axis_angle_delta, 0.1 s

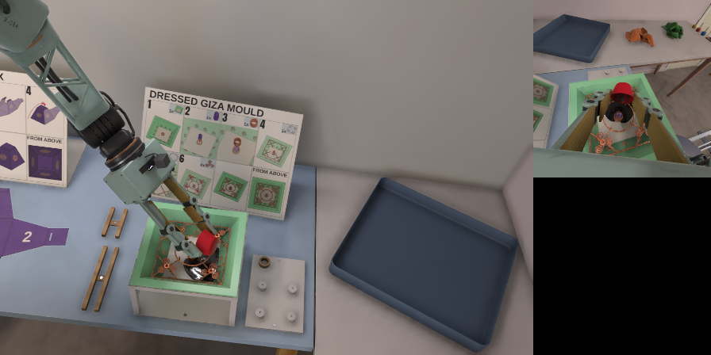R 554 -392 177, -25 -66 -70, -94 35 1, 54. Camera -108 -509 1126, 68 -2 -73, 9 -99 10

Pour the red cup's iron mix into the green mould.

position: -0.2 -0.6 0.1; rotation: 0.91 -0.41 0.00 10.6; gripper: 5.4
